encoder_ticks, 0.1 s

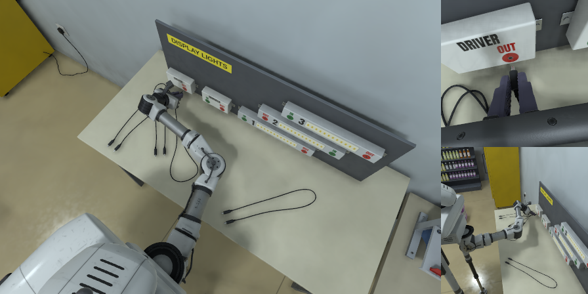R joints -12 85 -83 79 -146 89 80, 789 487 61, 76 9 -64, 13 -99 1, 12. Torso joints 538. Base. Camera 349 -134 1116, 31 26 -91, 63 -77 -1
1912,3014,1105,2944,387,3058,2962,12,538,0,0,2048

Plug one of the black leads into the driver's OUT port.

1905,3017,1106,2914,385,3039,2952,0,538,0,0,2048
